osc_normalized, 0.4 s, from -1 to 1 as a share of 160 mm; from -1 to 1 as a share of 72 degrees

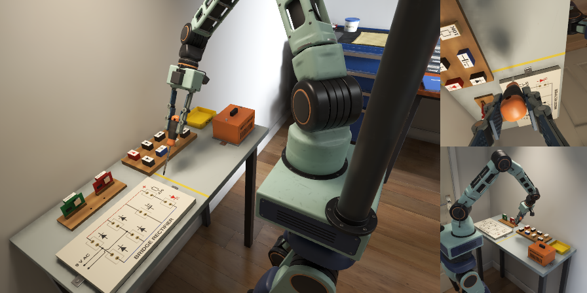R 480 -23 178, 0 51 -86, -100 -1 -1, 33. Base. Camera -75 551 655, 45 -67 -59, -85 -53 -4

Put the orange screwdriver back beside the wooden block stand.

[0.002, -0.078, -0.220, 0.015, 0.006, -0.003, 0.65, 0.000, 0.000, 0.000]
